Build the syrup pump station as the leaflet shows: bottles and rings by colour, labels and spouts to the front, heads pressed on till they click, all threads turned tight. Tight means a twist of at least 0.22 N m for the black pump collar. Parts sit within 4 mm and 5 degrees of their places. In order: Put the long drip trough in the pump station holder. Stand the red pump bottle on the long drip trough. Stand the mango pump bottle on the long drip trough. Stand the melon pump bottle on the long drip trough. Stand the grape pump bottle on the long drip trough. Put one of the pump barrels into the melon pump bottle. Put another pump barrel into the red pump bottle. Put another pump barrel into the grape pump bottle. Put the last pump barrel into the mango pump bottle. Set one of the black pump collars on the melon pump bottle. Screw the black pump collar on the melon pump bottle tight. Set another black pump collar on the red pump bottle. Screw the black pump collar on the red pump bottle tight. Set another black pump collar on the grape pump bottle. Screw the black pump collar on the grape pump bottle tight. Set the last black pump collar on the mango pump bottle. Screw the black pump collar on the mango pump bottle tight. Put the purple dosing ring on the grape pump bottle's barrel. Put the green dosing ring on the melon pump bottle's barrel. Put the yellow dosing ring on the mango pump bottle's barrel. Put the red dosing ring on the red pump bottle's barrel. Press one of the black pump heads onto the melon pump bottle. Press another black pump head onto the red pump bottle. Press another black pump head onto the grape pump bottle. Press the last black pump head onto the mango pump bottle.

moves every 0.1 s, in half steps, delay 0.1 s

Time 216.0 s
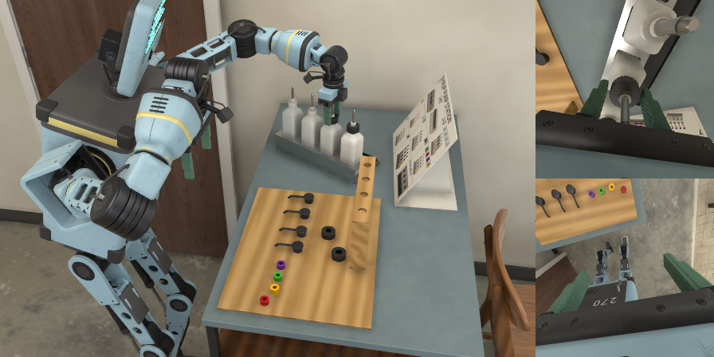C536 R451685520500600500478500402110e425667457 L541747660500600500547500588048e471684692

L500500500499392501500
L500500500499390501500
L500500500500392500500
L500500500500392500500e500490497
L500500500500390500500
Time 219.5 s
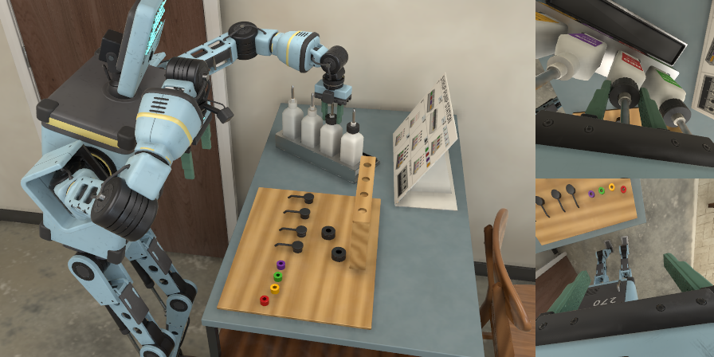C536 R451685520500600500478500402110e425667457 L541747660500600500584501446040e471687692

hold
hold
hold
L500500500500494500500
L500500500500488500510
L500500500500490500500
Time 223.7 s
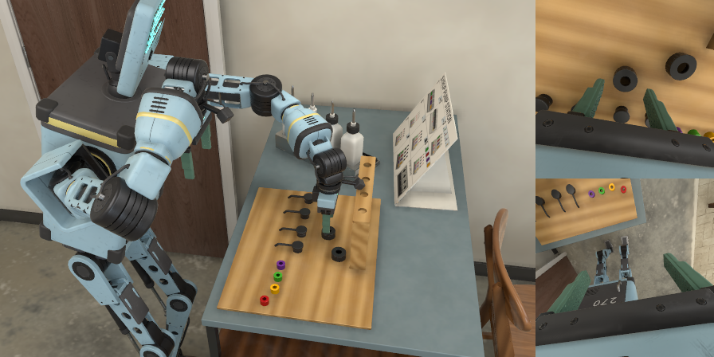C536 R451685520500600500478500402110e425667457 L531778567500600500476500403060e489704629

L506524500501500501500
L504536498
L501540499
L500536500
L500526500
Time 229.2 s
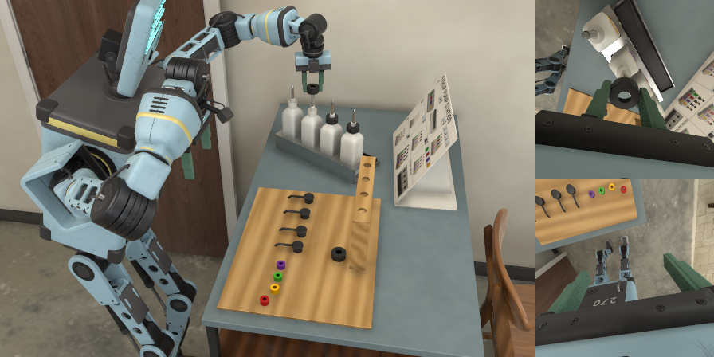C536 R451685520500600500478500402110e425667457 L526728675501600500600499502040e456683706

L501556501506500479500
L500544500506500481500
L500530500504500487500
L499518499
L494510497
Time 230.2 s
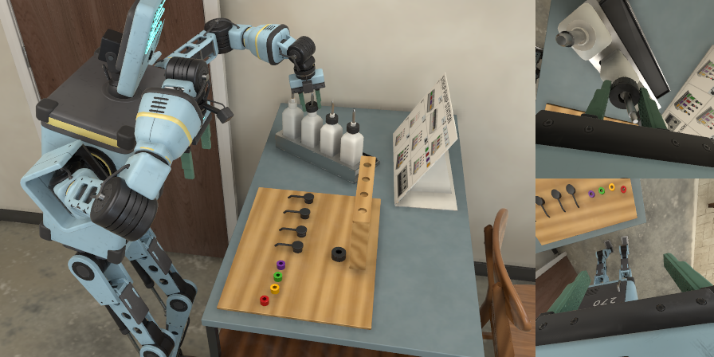C536 R451685520500600500478500402110e425667457 L526743675516599504599484502040e450690711

L503502500495500517500e525484482
L500504500495500520500
L499504499495500517500
L499504499496500510500
L500500500
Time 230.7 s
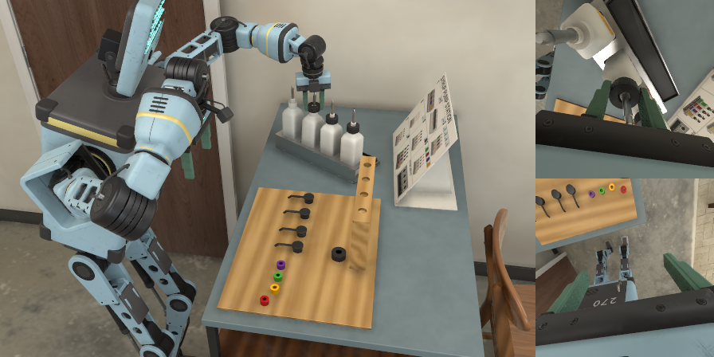C536 R451685520500600500478500402110e425667457 L527744675502600501600498502040e456687707

hold
hold
L496504499
L493506499
hold
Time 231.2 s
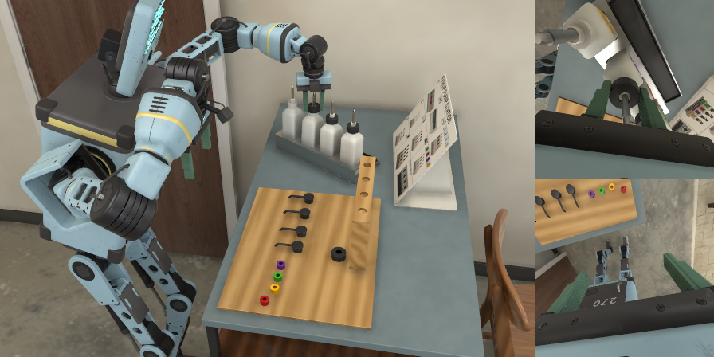C536 R451685520500600500478500402110e425667457 L527744675501600500600499502041e456688707

L500504500500508500500
L500504500500546500500
L500504500500588500500
L500504500501606501500
L500504500501610501500e501498499
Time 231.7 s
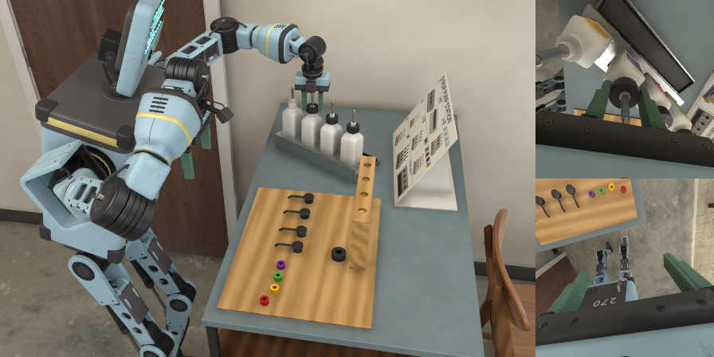C536 R451685520500600500478500402110e425667457 L526745675501600499595499468040e455688707

L500504500501610501500
L499502501503610500500
L500502503503610500500
L500502503501602501510
L501502501501562501508e503494497
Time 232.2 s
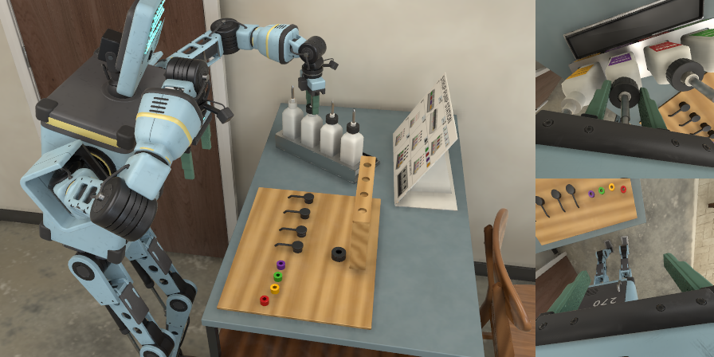C536 R451685520500600500478500402110e425667457 L526745675500600499520499402040e455689707

L500502500501522499500
L500498500501504499500
L500498500500492500500
L501500499500454500500
L500502500500412500500
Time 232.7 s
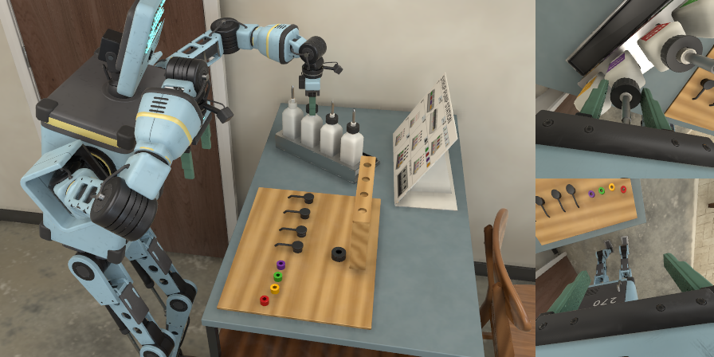C536 R451684520500600500478500402110e425667457 L526745675500600499494499400048e455689707

L500500500500394500500
L500500500500392500500e501494499
L499500499499390501500
L499498499499390499500
L500500500500390500500
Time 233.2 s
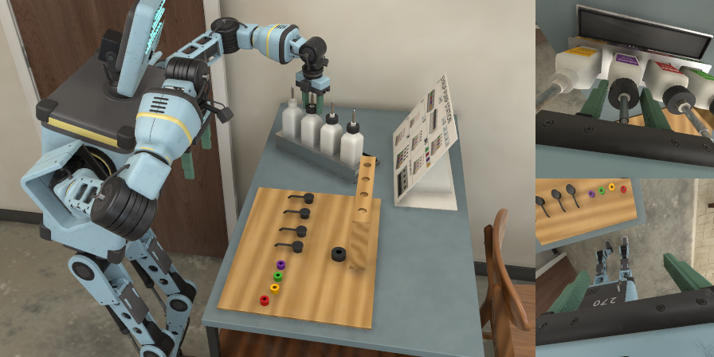C536 R451685520500600500478500402110e425667457 L526745675500600500578500437048e456688707

L500502500500392500500e501496499
L500500500500392500500
L500498500499392499500
L500502500499392499500e500496500
L500502500499390501500
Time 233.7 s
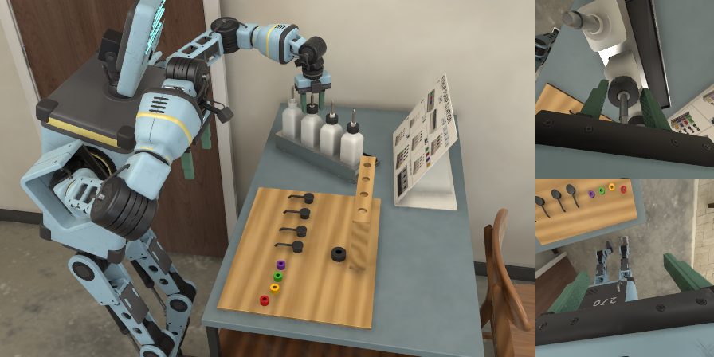C536 R451685520500600500478500402110e425667457 L526745675501600500594499535048e455688707

L500498500499390501500
L500500500500392500500
L500500500500392500500e501496499
L500500500500390500500
L500500500500392500500
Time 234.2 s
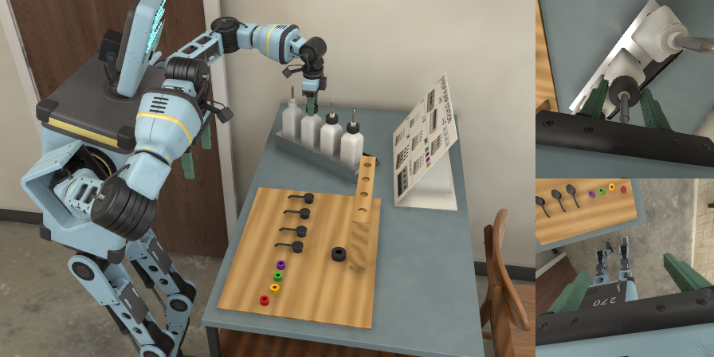C536 R451684520500600500478500402110e425667457 L526745675500600500516500599048e456687707

L500502500500392500500e501494499
L500500500500392500500
L499498499500390500500
L499500499500390500500
L500500500500392500500e503492497
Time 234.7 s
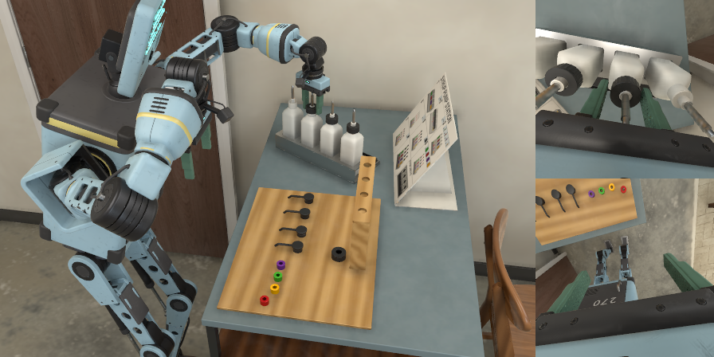C536 R451685520500600500478500402110e425667457 L526745675500600500423500564048e456687707

L500500500500392500500
L501500499500390500500
L500502500499392501500
L500500500499400499500
L500500500500438500500
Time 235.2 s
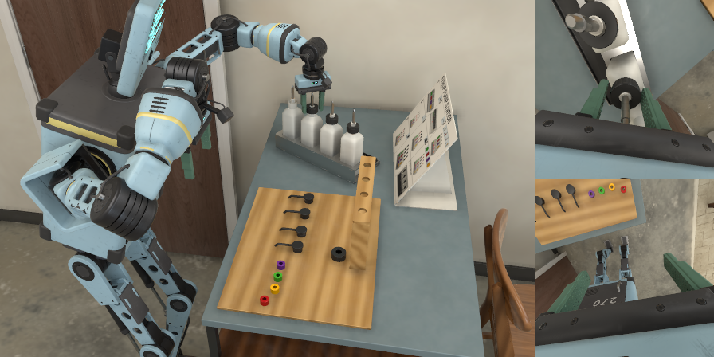C536 R451685520500600500478500402110e425667457 L526745675499600500406499466048e456686707

L500500500500478500500e503492497
hold
L500500500500500500483
hold
hold
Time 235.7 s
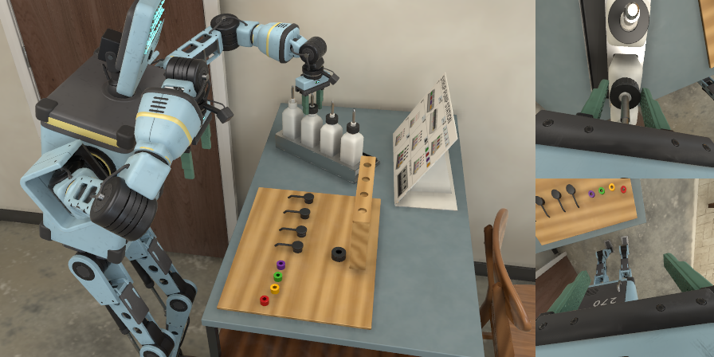C536 R451685520500600500478500402110e425667457 L526745675500600500419500441041e456685707

hold
L500500500500508500500
L500500500500546500500
L500500500500588500500
L500500500500606500500
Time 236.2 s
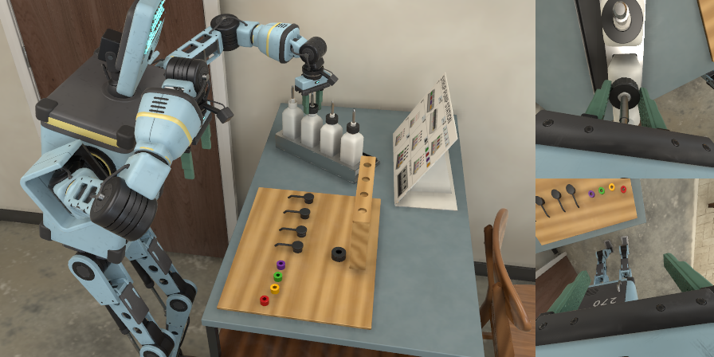C536 R451685520500600500478500402110e425667457 L526745675499600500411499454040e456685707

L501500501501608499500
L501500501501608499500e500498500
L501500501501610499500
L501500501501610499500
L501500501501610499500
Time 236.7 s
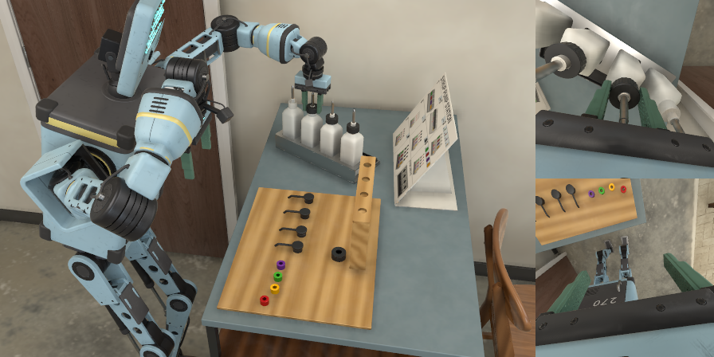C536 R451685520500600500478500402110e425667457 L526745675499600500415499552040e456686707

L501500501501608499500e500498500
L500500500501608499500
L500502500501610499500
L500502500501610499500
L501500501500608500500e500500500
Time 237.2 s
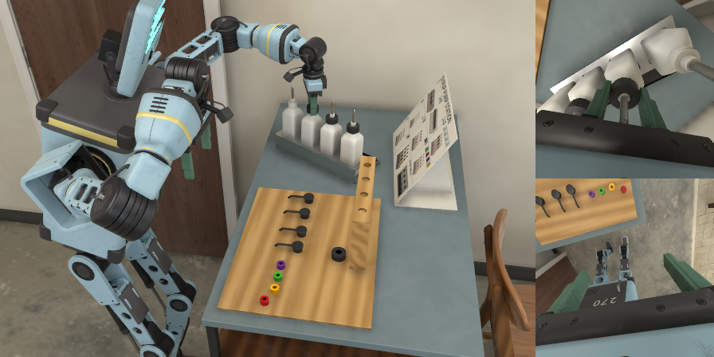C536 R451685520500600500478500402110e425667457 L526745674500600500502500600040e456687707

L501500501500608500500
L501500501501610499500
L501502501501610499500
L501500501501610499500e500498500
L501500501501608499500
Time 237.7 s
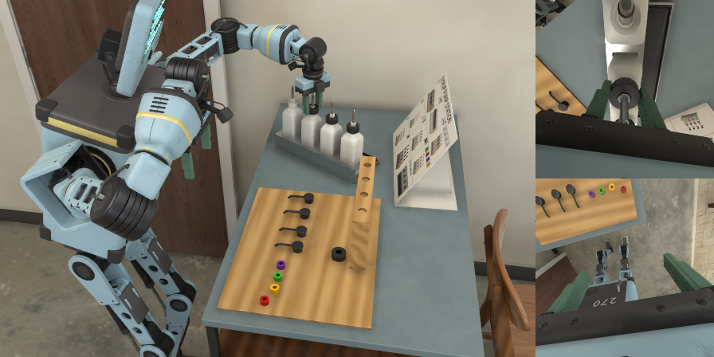C536 R451685520500600500478500402110e425667457 L526746674499600499587501549040e456688707

L501500501503608497500
L501500501500610497500
L501500501501610499500e500498500
L500500500501610499500
L501500499501610499500
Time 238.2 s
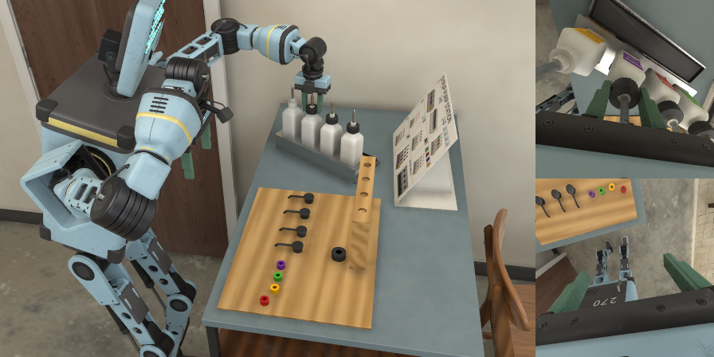C536 R451685520500600500478500402110e425667457 L526746675500600500586500449040e456689707

L501500499500608500500
L500500500500608500500e500498500
L500500500499602499500
L501500499499564499500
hold
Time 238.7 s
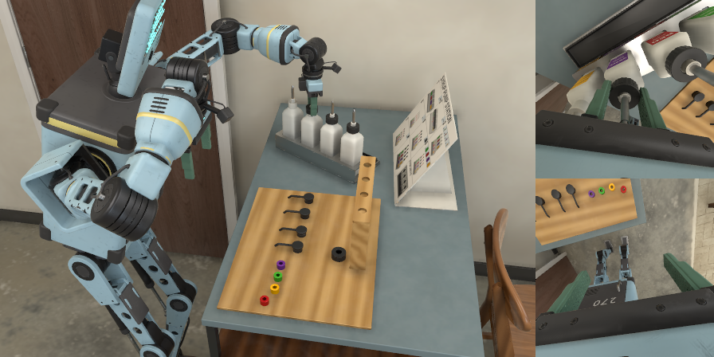C536 R451685520500600500478500402110e425667457 L526746675499600500502500400040e456689707

hold
hold
L500500500499500499510
L500500500499502499508
hold
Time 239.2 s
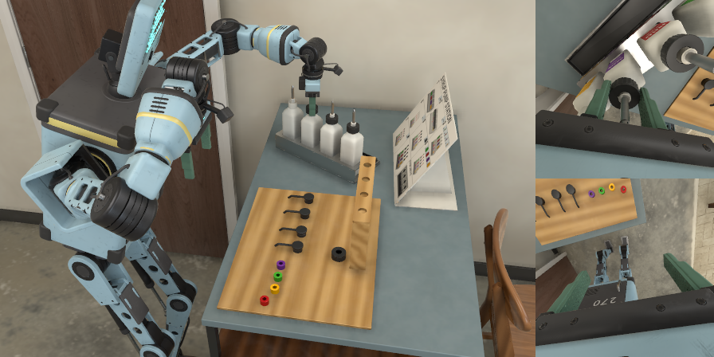C536 R451685520500600500478500402110e425667457 L526746675499600500492500400048e456689707

L500500500
L500500500500474500500
L500500500500430500500
L500500500500402500500e501494499
L500500500500392500500
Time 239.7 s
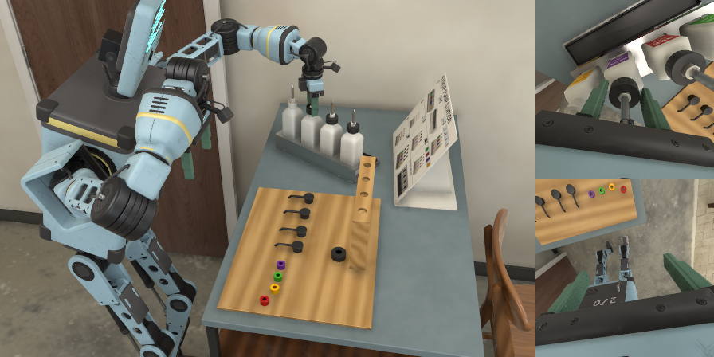C536 R451685520500600500478500402110e425667457 L526746675500600500526500404048e456689707

L500500500500390500500
L500502500500392500500
L500500500500392500500e501494499
L500500500500390500500
L500498500499390499500
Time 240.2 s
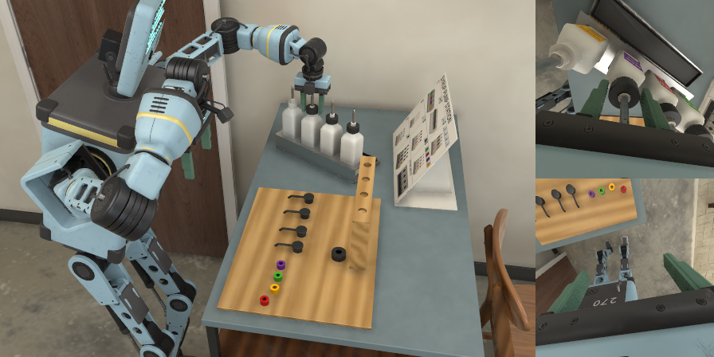C536 R451685520500600500478500402110e425667457 L526746675500600500597500474048e456688707

L499500501499390499500
L500500500500392500500e501496499
L500500500500392500500
L501500499500392500500
L500502500500390500500e501496499
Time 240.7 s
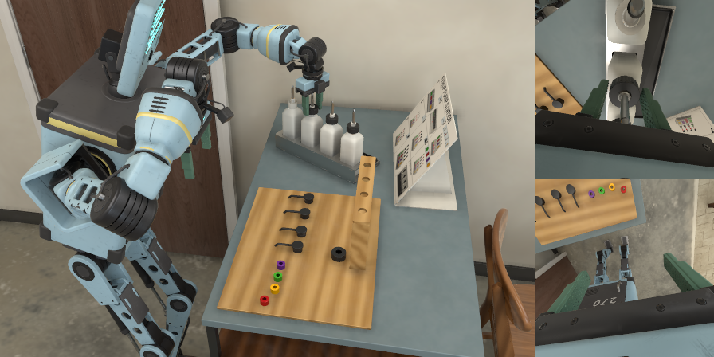C536 R451685520500600500478500402110e425667457 L526746675500600500571499570048e456688707

L500500500499390499500
L500498500499392499500
L499500501500392500500e501494499
L501500501500392500500
L501500499500392500500
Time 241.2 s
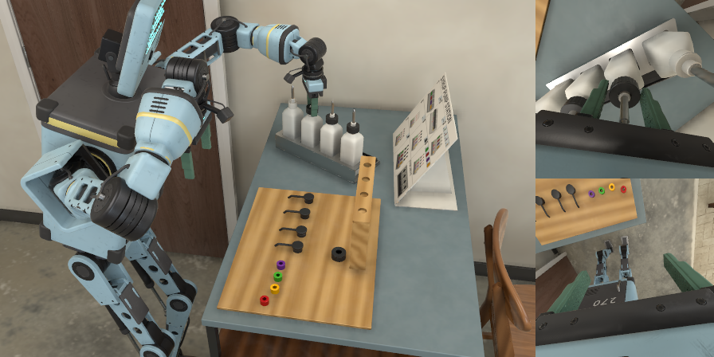C536 R451685520500600500478500402110e425667457 L526746675500600501475499597048e456687707

L500500500499390501500
L500500500500390500500e497494500
L500500500500392500500
L499498499500392500500
L499500499500392500500
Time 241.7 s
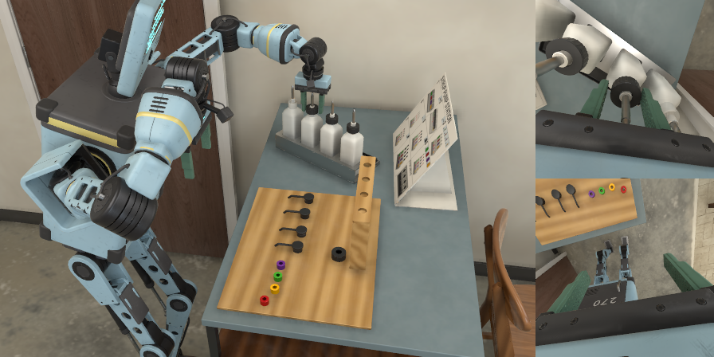C536 R451684520500600500478500402110e425667457 L526746675500600500404500527048e456686707

L500500500499390499500e500496500
L500502500497390500500
L500500500499416501500
L500500500501460501500
hold
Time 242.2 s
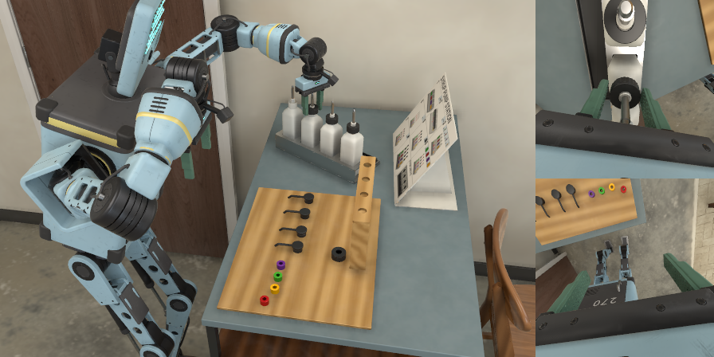C536 R451685520500600500478500402110e425667457 L526746675499600500419499442048e456686707

L500500500
L500500500500502500483
hold
hold
hold
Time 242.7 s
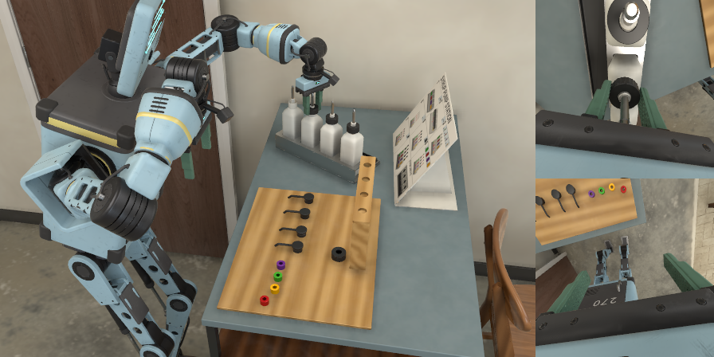C536 R451685520500600500478500402110e425667457 L526746675499600500419500441040e456686707

L500500500500524500500
L500500500500568500500e500500500
L500502500500600500500
L501502501500608500500
L501502501500608500500e500498500
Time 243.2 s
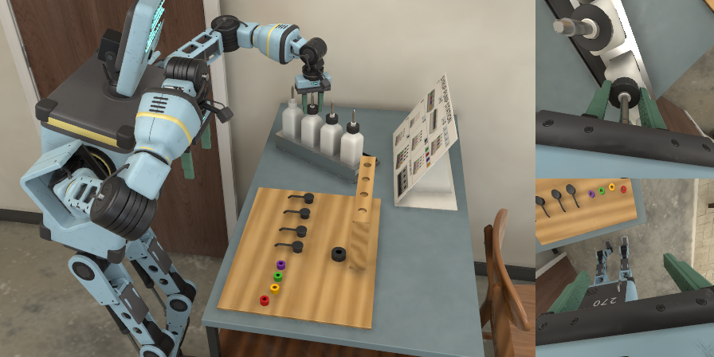C536 R451684520500600500478500402110e425667457 L526746674499600500400499493040e456686707

L501502501501608499500
L501502501501610499500
L501502501501610499500
L501502501500608500500e500500500
L500502500500608500500
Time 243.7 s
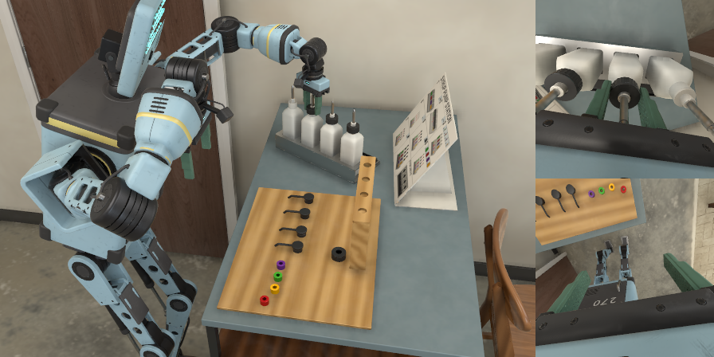C536 R451684520500600500478500402110e425667457 L526746675499600500443499582040e456687707

L500502500501610499500
L501502501501610499500
L501502501500608500500e500498500
L501502501501608499500
L501502501501610499500
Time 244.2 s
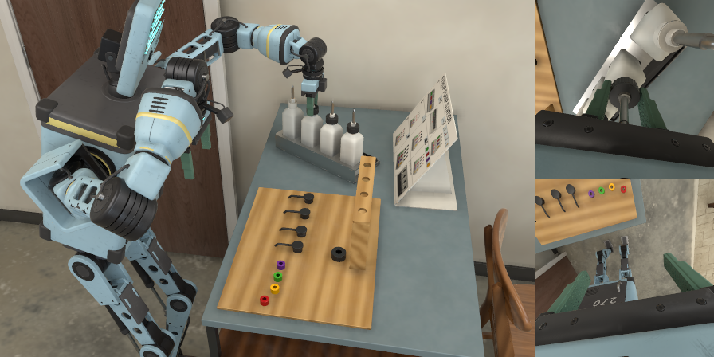C536 R451685520500600500478500402110e425667457 L526746675499600500542500591040e456687707

L501502501501610499500
L501502501501608499500e499502501
L503502500501610499500
L503502500500610497500
L503502500500608497500e499500501
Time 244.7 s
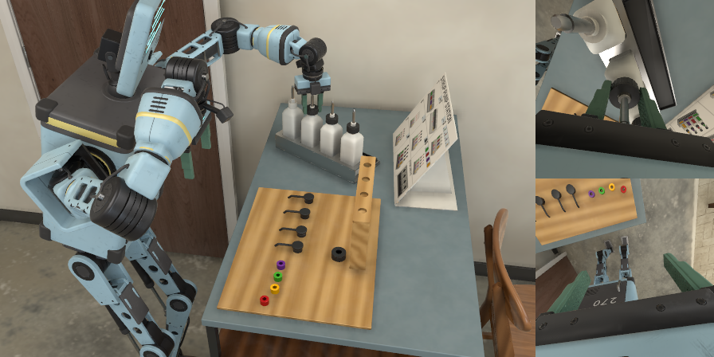C536 R451684520500600500478500402110e425667457 L526746674499600500600501509040e456688707

L503502500500608497500
L503500500500610497500
L503500500500608497500
L503500500500608497500e500498500
L501500499500610497500
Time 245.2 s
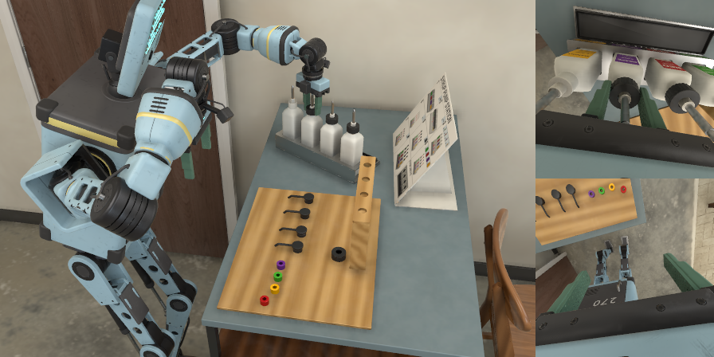C536 R451684520500600500478500402110e425667457 L526746675500600500558500419040e456689707

L501500499500610500500
L500502500500584500500
L500500500500540500500
hold
hold
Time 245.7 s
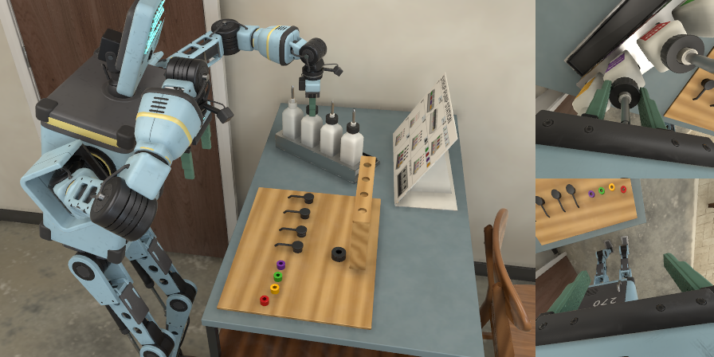C536 R451685520500600500478500402110e425667457 L526746675500600500492499400040e456690707

L500500500500500500510
L500500500500500500508
hold
hold
L500500500500492500500
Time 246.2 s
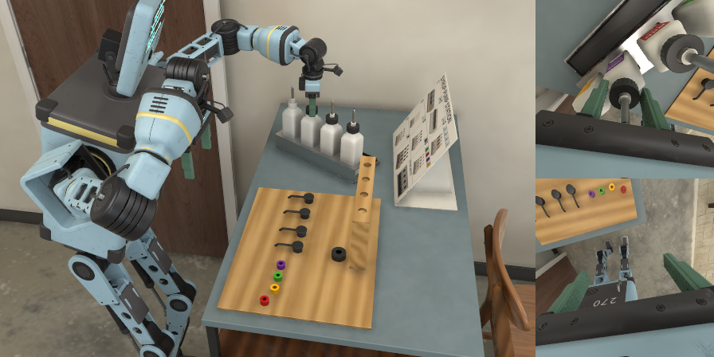C536 R451685520500600500478500402110e425667457 L526746675500600499492499400048e456690707

L500500500500454500500
L500502500500412500500e501492499
L500502500500394500500
L500498500500392500500
L500500500500392500500
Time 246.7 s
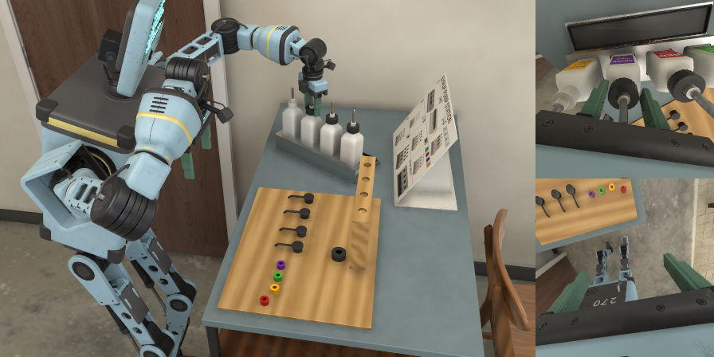C536 R451685520500600500478500402110e425667457 L526746675500600500555500416048e456689707

L500500500500390500500
L500500500500390500500e496496502
L500500500499392499500
L500500500499392499500
L500500500500392500500e501496499
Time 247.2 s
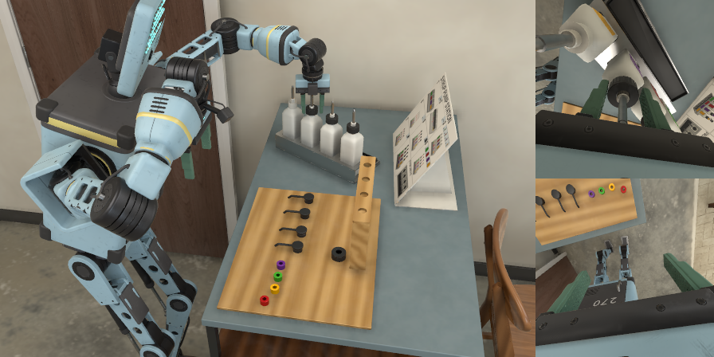C536 R451685520500600500478500402110e425667457 L526746675501600500600499505048e456689707

L500500500500392500500
L500500500500390500500
L500502500499390501500e497494500
L500500500499392499500
L500498500500392500500
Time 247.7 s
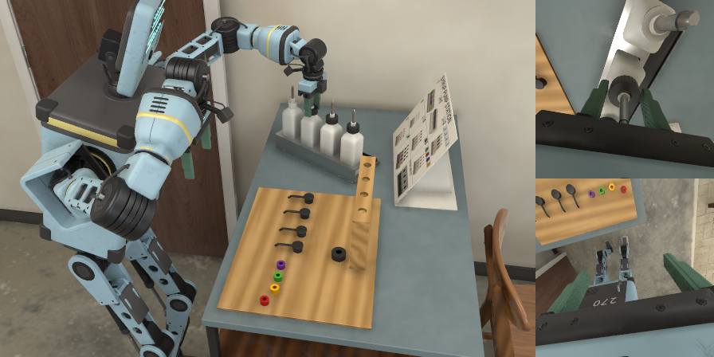C536 R451685520500600500478500402110e425667457 L526747675500600500546500589048e456688707

L499500501500390500500
L500500500500390500500e501494499
L500500500500392500500
L500498500500392500500
L500500500500390500500
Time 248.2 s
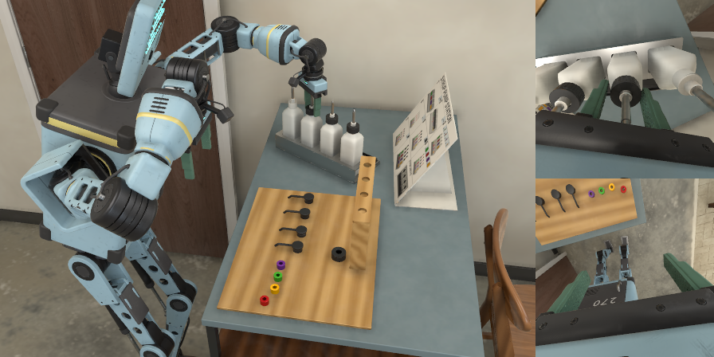C536 R451685520500600500478500402110e425667457 L526746675500600500446500584048e456687707

L500502500500392500500e501496499
L500500500499392501500
L500500500497392500500
L500500500500390500500e501496499
L500500500500390500500
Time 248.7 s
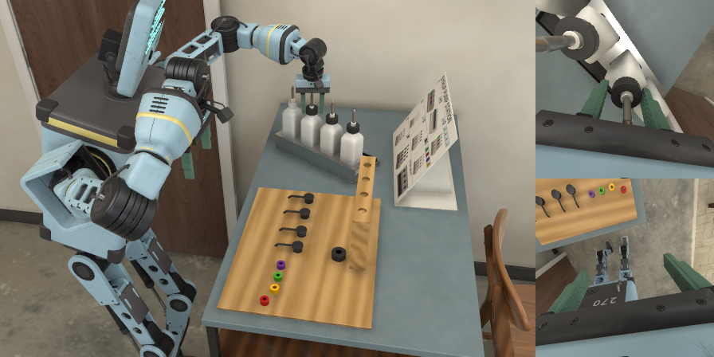C536 R451685520500600500478500402110e425667457 L526747675500600500400500496048e456687707

L501500499500398500500
L500502500500438500500
L500500500500480500500
hold
L500500500500500500483
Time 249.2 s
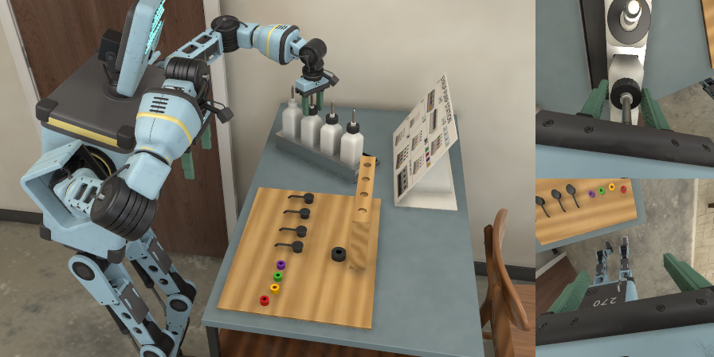C536 R451685520500600500478500402110e425667457 L526747675500600500419500441048e456687707

hold
hold
hold
L500500500500508500500
L500500500500546500500e501494499
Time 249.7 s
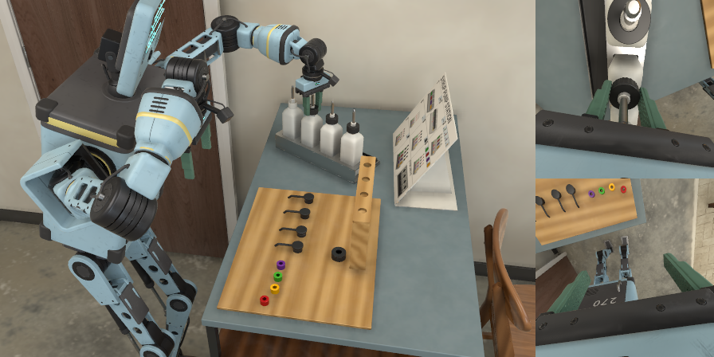C536 R451685520500600500478500402110e425667457 L526747675500600500419500442039e456687707

L500500500500588500500
L500500500500606500500
L500500500500608500500
L500500500501608499500e500498500
L501500501501608499500
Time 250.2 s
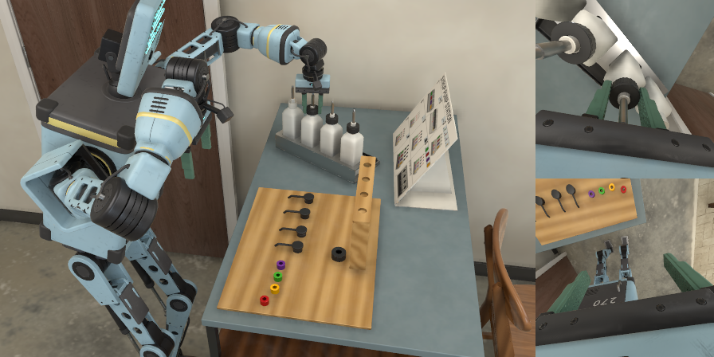C536 R451684520500600500478500402110e425667457 L526747674499600499403500523039e456687707

L501500501501610499500
L501500501501610499500
L501500501501608499500
L501500501501608499500e500500500
L501500501501610499500
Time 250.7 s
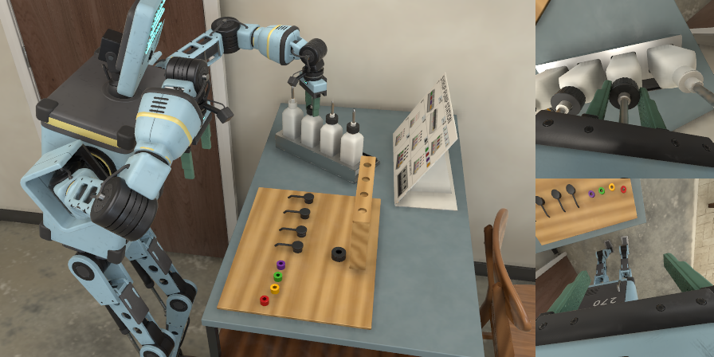C536 R451685520500600500478500402110e425667457 L526747674499600500471500596039e456688707

L501500501501610499500
L501502501501608499500e494498503
L501500501500608497500
L501500501501610499500
L501500501503610497500
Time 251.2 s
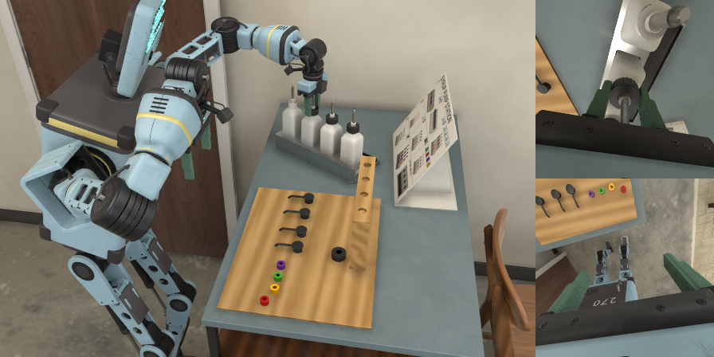C536 R451685520500600500478500402110e425667457 L526747674499600499568501573039e456688707

L501500501503610497500e500498500
L501500501501608499500
L501500501501608499500
L501502501501610499500
L501500501501610499500
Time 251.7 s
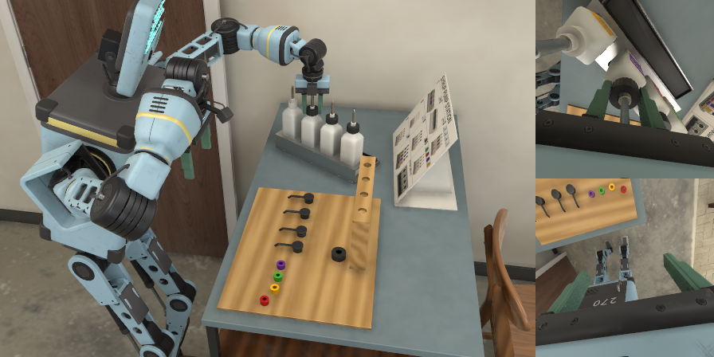C536 R451685520500600500478500402110e425667457 L526747674500600499598500478039e456689707

L501500501501608499500e500498500
L501500501500608497500
L503500500500610497500
L501500499500610497500e500498500
L501500499500602497510
